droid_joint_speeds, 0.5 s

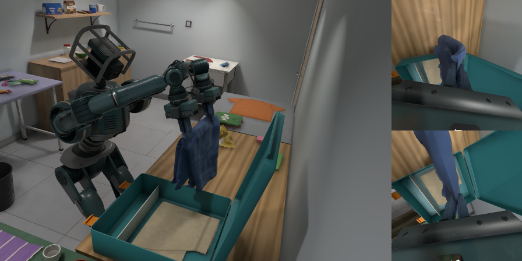R joints 123 23 -94 64 -79 97 -48, 577 -150 1185, 34 0 -94, 94 -1 34, 8. L joints 126 6 -101 53 -72 92 128, 577 36 1184, 35 -1 -94, 93 -14 35, 7. Torso joints 327. Base. Camera 984 -934 1646, -39 81 -45, 88 47 9

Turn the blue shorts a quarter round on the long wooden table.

[0.00, 0.00, 0.00, 0.00, 0.00, 0.00, 0.00, 0.96, 0.00, 0.00, 0.00, 0.00, 0.00, 0.00, 0.00, 0.95, 0.000, 0.054, -0.162, 0.113]
